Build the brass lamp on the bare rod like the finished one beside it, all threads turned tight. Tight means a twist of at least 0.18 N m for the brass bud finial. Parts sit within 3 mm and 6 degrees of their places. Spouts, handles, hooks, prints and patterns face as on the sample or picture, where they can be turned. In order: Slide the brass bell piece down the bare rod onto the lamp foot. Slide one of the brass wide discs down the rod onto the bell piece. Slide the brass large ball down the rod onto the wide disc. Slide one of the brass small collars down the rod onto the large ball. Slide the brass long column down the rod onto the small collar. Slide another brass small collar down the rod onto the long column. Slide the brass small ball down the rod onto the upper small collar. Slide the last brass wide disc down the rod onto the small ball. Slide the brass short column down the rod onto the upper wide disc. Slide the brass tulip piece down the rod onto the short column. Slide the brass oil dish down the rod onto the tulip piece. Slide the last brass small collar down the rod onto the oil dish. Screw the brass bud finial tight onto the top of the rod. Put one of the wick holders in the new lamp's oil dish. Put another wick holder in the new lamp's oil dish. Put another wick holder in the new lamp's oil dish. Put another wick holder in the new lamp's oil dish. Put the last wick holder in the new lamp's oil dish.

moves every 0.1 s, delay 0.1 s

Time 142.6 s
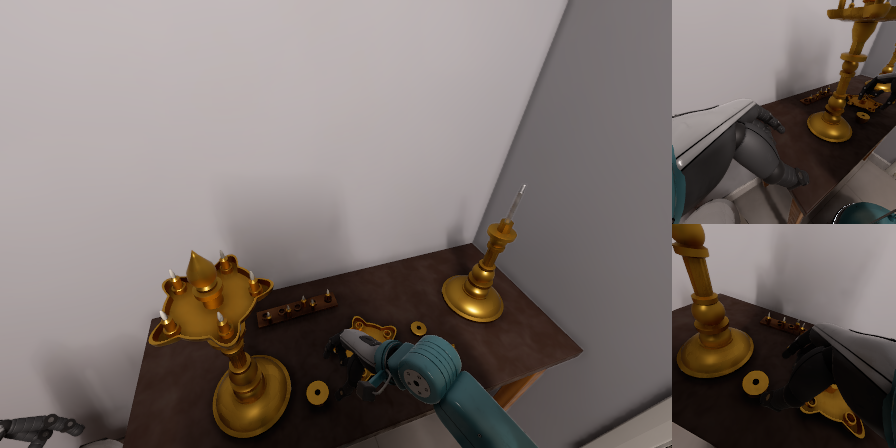C538 R497641308452586485470500596042t515507625i515587626m507543574e575612238 L401622272567574502504499400048t515496625i515410626m506456574e386582178 E482538

R494507493
hold
hold
hold
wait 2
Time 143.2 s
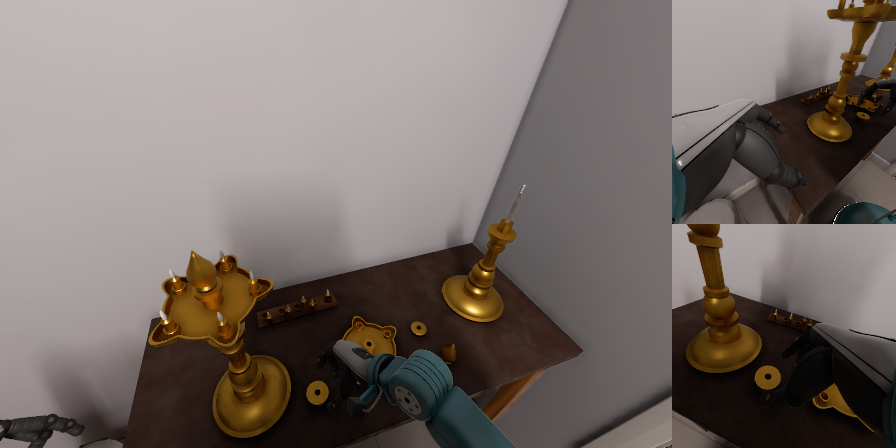C538 R495642306452586485471500596042t515507625i515587626m507543574e574612237 L401622272567574502504499400048t515496625i515410626m506456574e386582178 E482538

R501500501
hold
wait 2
R496509500t500504500i500497500
R491517500500499499500
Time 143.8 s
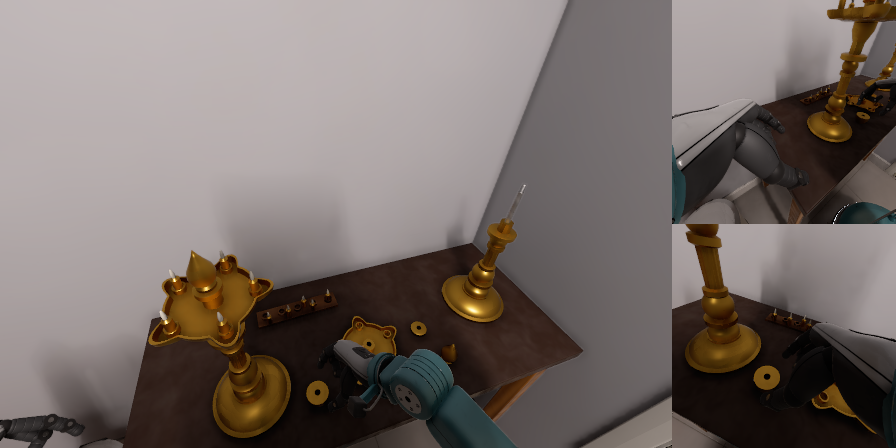C538 R495643307452586485471500596042t515507625i515587626m507543574e574613237 L401622272567574502504499400048t515496625i515410626m506456574e386582178 E482538

R490519500t500504500e496501503
R492515500500500500500t500503500i500497500e502500507
R495511499t500503500i500497500e503499505
R498507500t500503500i500497500
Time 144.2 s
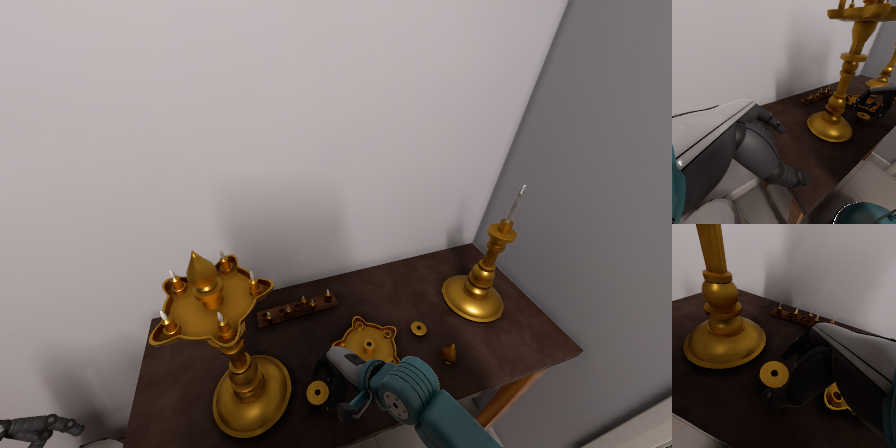C538 R492650307453587485470500595036t515512625i515583626m507543574e573613239 L401622272567574502504499400048t515496625i515410626m506456574e386582178 E482538

R499503500t500503500i500496500
Rt500503500i500495500
Rt500503500i500495500
Rt500504500i500494500
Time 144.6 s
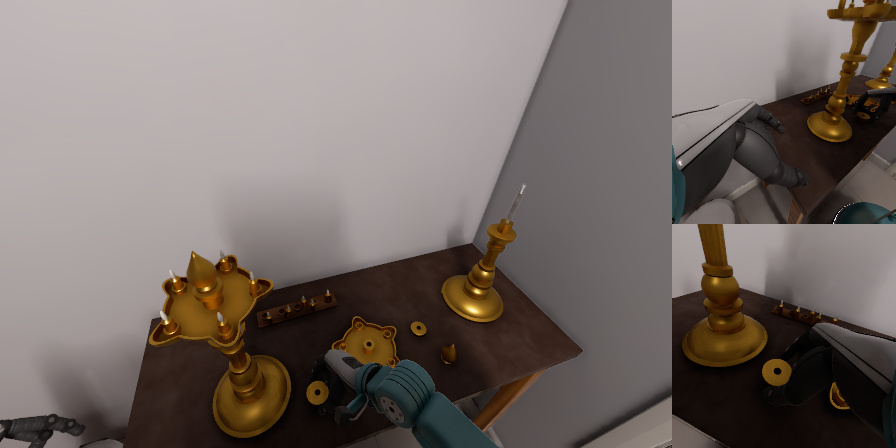C538 R491652307453587485470500595030t515515625i515578626m507543574e573613239 L401622272567574502504499400048t515496625i515410626m506456574e386582178 E482538

Rt500504500i500494500
Rt500504500i500493500
Rt500499500i500496500
Rt500506499i500492498
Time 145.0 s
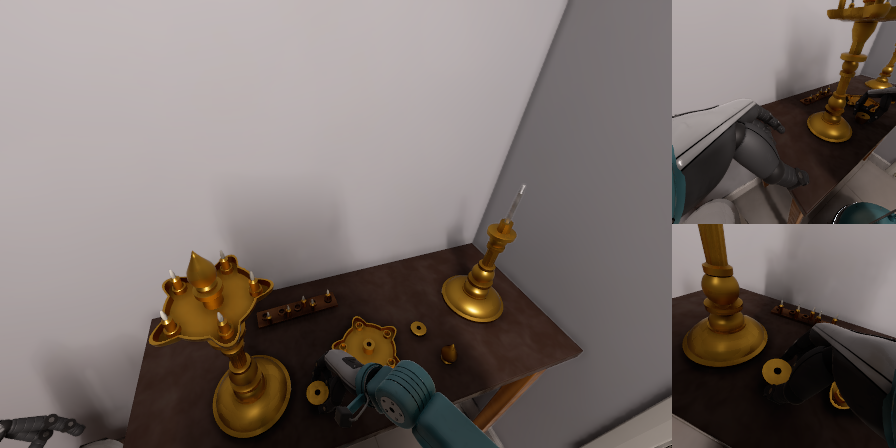C538 R491651307453587485470500595025t515518625i515572626m507543574e573613239 L401622272567574502504499400048t515496625i515410626m506456574e386582178 E482538

Rt501513497i502487496m500500497
Rt501519496i502483495
Rm500500497
Ri502483496m500500497
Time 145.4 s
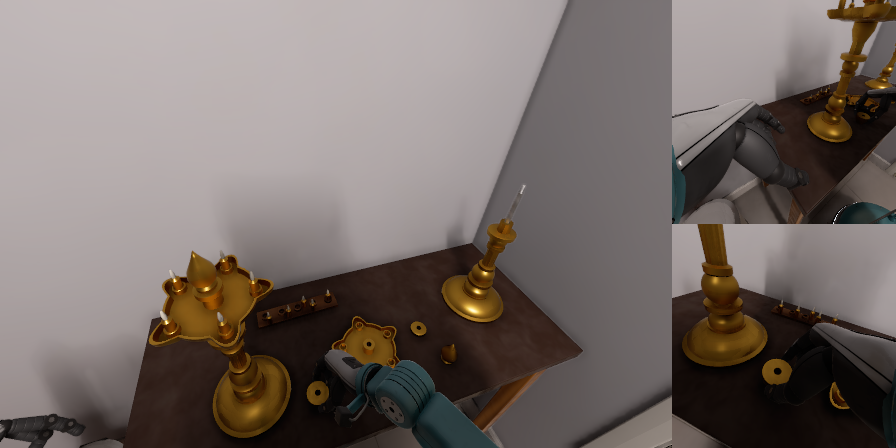C538 R491652307453587485470500595023t515519624i515571625m507543571e573613239 L401622272567574502504499400048t515496625i515410626m506456574e386582178 E482538

R500499500m500500497
R500497500m500500497
R500493501
R502486502m500500497
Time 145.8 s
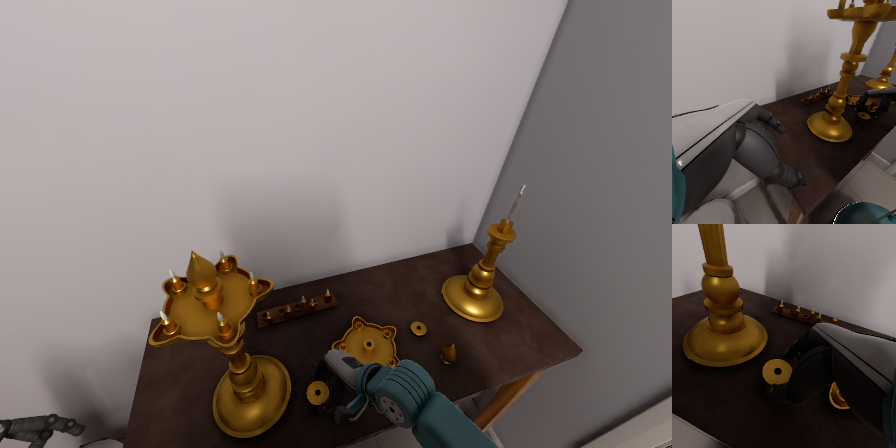C538 R491651307453587485470500595023t514519624i515571625m507543567e573613239 L401622272567574502504499400048t515496625i515410626m506456574e386582178 E482538

R504479505
R508469508m500500497
R511461511500501500500
R515455514
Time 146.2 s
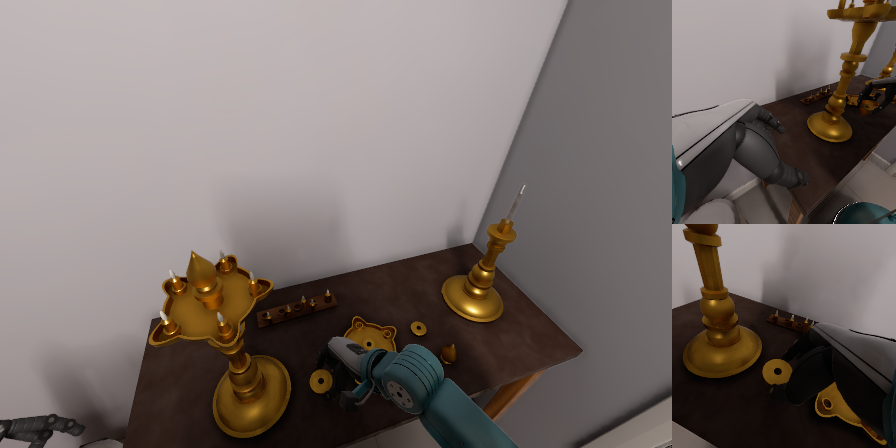C538 R494639310452587485470500596023t514519624i515571625m507543564e575612243 L401622272567574502504499400048t515496625i515410626m506456574e386582178 E482538

R519453516t502518497m500501499
R522452518500501500500
R524453519
R526455520
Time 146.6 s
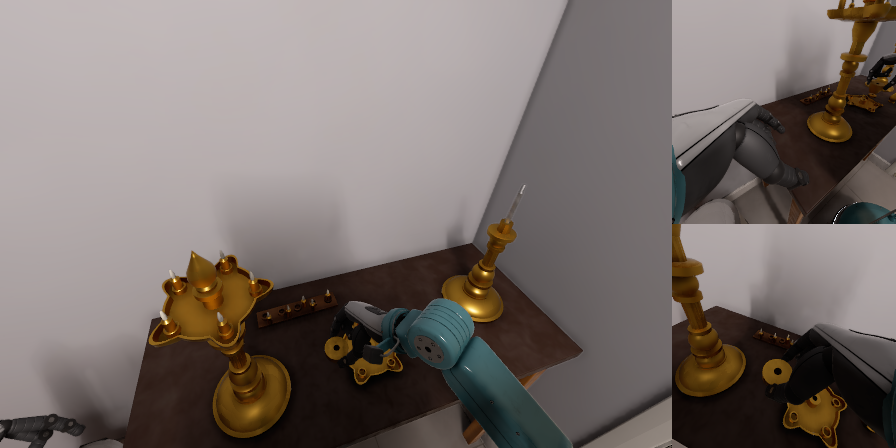C538 R503619317452587486472500596023t514519624i515571625m507544563e579610254 L401622272567574502504499400048t515496625i515410626m506456574e386582178 E482538

R528456520500501500500
R530457520
R531458521500501500500
R532460522500502500500
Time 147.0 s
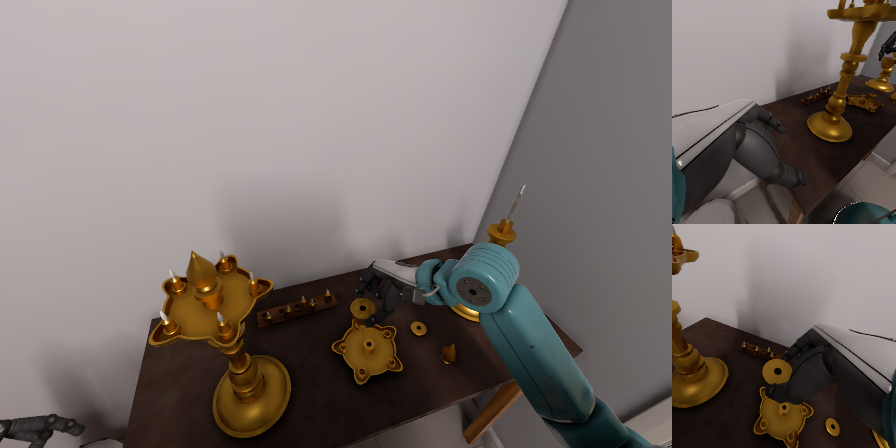C538 R516601326452587487473500596023t514519625i515571625m507544563e585605267 L401622272567574502504499400048t515496625i515410626m506456574e386582178 E482538

R532461522
R533461521500502500500
R535462522
R536464522500502500500
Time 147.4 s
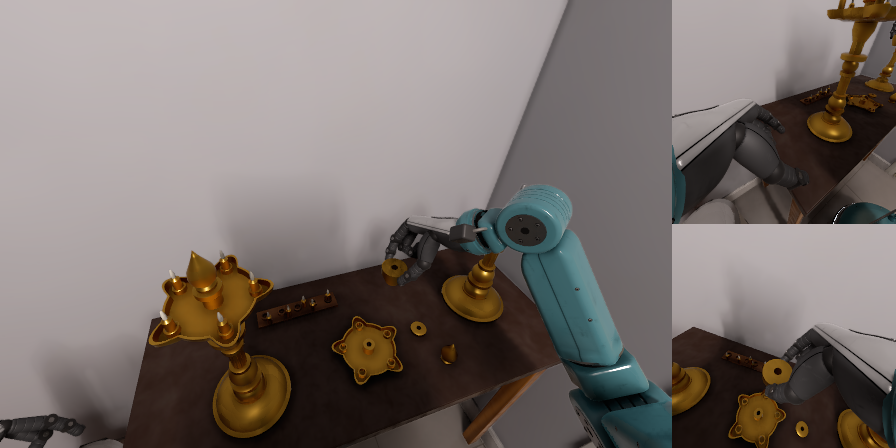C538 R530584335452587488475500597023t514519625i515571625m507544563e591596278 L401622272567574502504499400048t515496625i515410626m506456574e386582178 E482538

R537465523500502500500
R538466523500503500500e523470516
R539467523500503500500e525468513
R540469523500503500500
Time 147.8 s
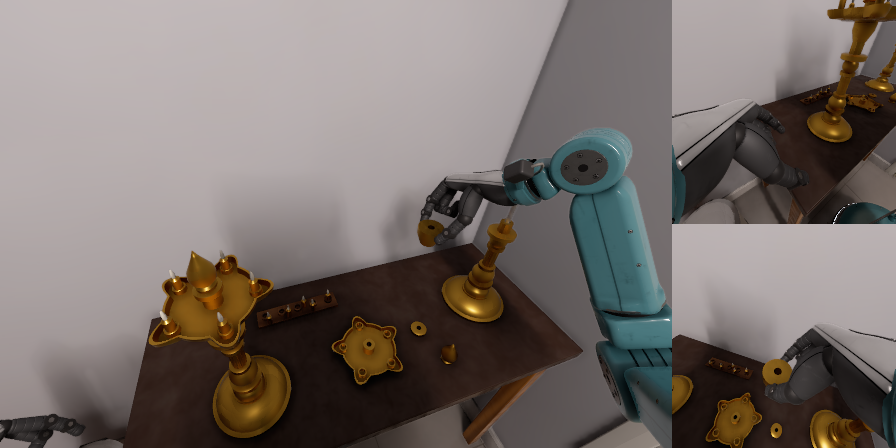C538 R546570344451587489479500598023t514519625i515571625m507544563e600584285 L401622272567574502504499400048t515496625i515410626m506456574e386582178 E482538

R541470523500503500500
R542473523500504500500t503518496m500501499e518470506
R543475523500504500500e521468502
R545478524500504500500e516470503
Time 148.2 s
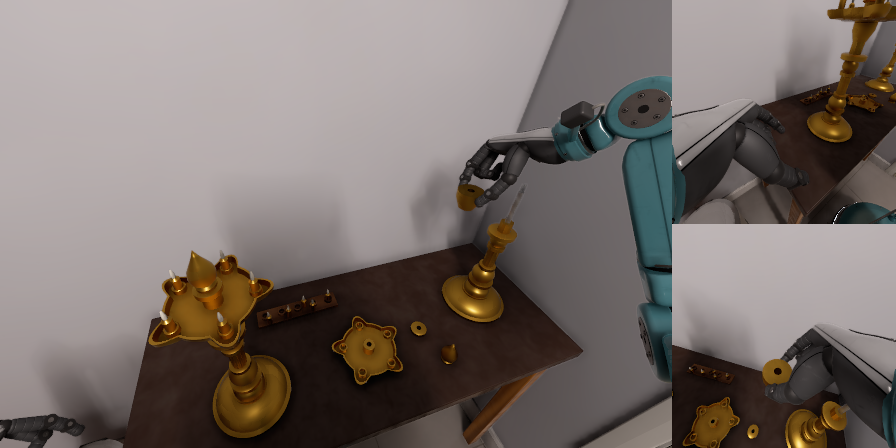C538 R564559354451587491484501599023t515519624i515571625m507545563e607571288 L401622272567574502504499400048t515496625i515410626m506456574e386582178 E482538

R546481524501505500500
R547487524501506500500
R547494523500506499500
R542503520500505499500
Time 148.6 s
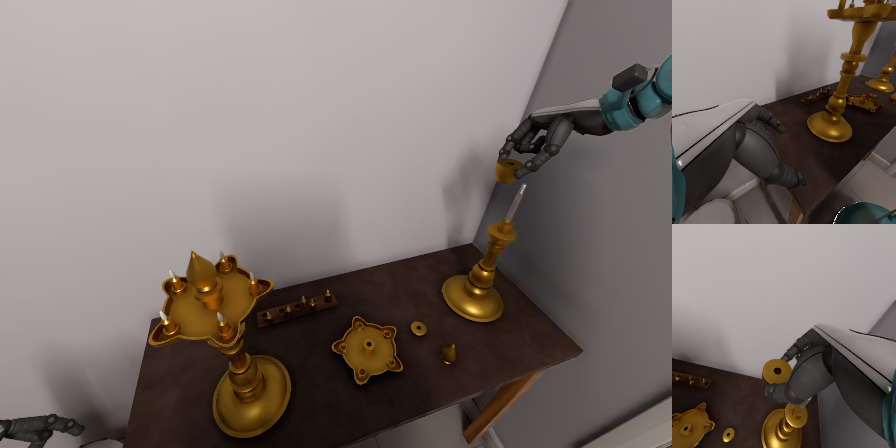C538 R584553364450586495491500600023t515519624i515571625m507545562e610561290 L401622272567574502504499400048t515496625i515410626m506456574e386582178 E482538

R534510516501504499500
R523512510501503500500
R514509506500502500500
R506505502
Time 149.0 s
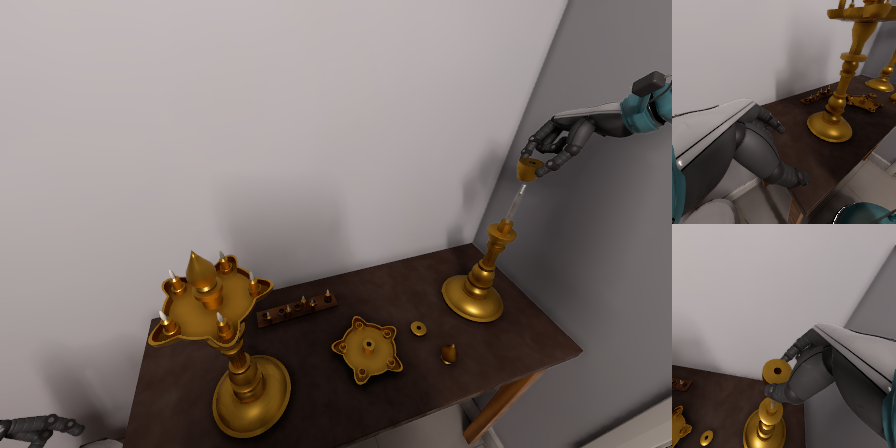C538 R595558369450586497495500600023t515519624i515571625m507545562e611559290 L401622272567574502504499400048t515496625i515410626m506456574e386582178 E482538

R502501501
hold
hold
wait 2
R499499499
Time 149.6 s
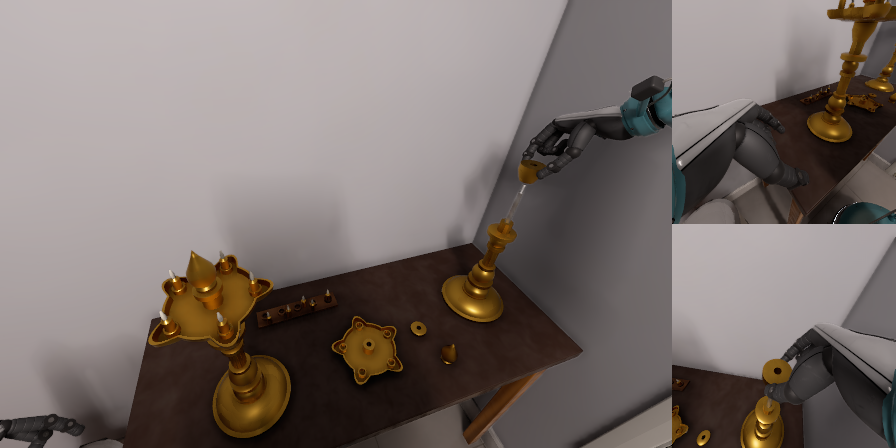C538 R596558370450587498496500600023t515519624i515571625m507545562e611559290 L401622272567574502504499400048t515496625i515410626m506456574e386582178 E482538

hold
hold
R500499499
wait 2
R500500500
R500502499
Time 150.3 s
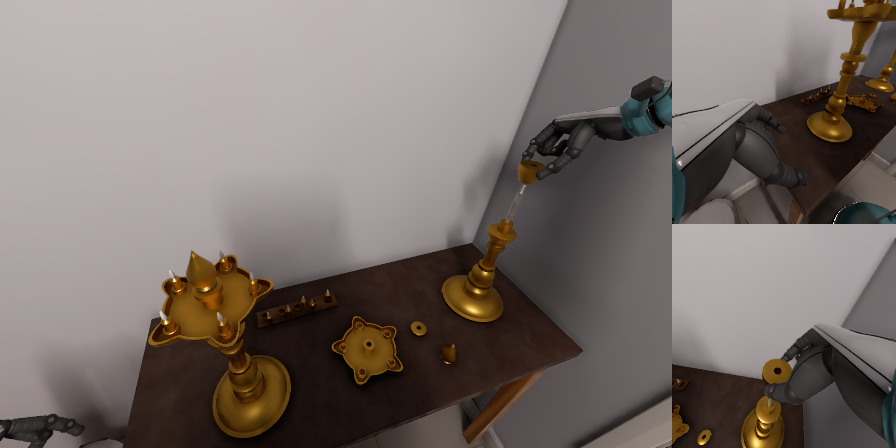C538 R595558369450587498496500600023t515519624i515571625m507545562e611559290 L401622272567574502504499400048t515496625i515410626m506456574e386582178 E482538

R500504499
R500505499
R500505500
R500505500
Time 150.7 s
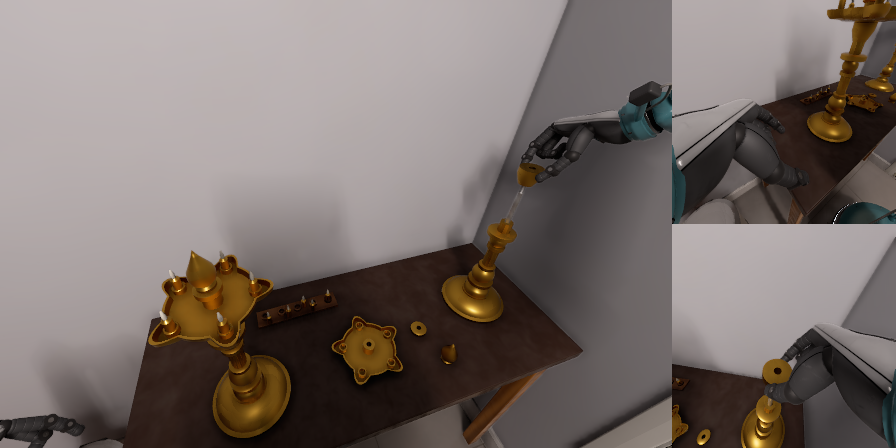C538 R595560369450587498496500600023t515519624i515571625m507545562e611561289 L401622272567574502504499400048t515496625i515410626m506456574e386582178 E482538

R500504500
R500503499
hold
R500499500
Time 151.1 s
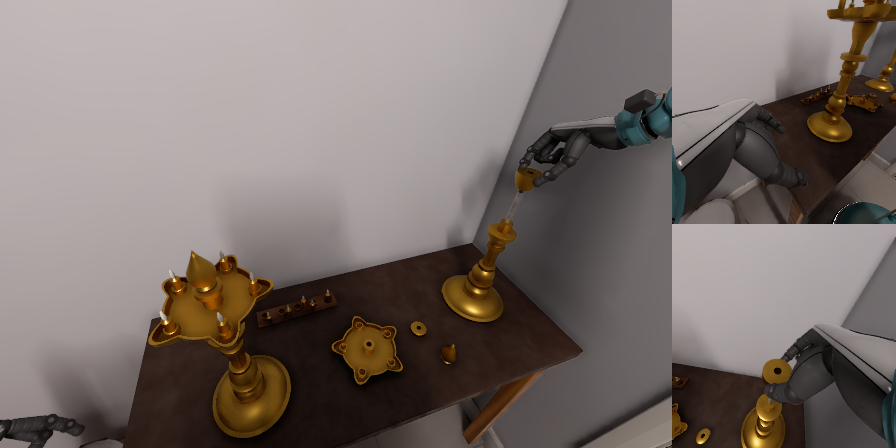C538 R595562369450587498496500600023t515519624i515571625m507545562e612562288 L401622272567574502504499400048t515496625i515410626m506456574e386582178 E482538

hold
hold
R500503500
R500508500
R500513500
